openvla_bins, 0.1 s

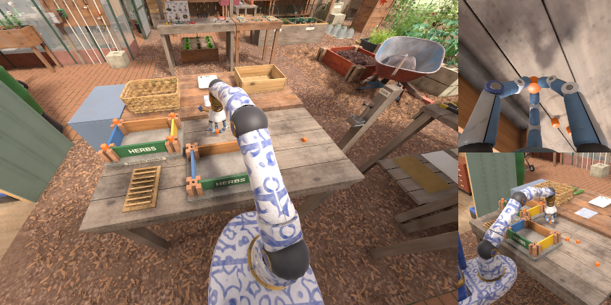R -67 -126 846, -7 57 82, 76 -50 42, 17, tips 0 -17 145, 12 7 146, -16 9 146. Base. Camera 642, 0 -64 -77

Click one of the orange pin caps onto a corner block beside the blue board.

126 127 123 129 127 129 5 128 128 128 128 128 128 128 128 128 128 128 128
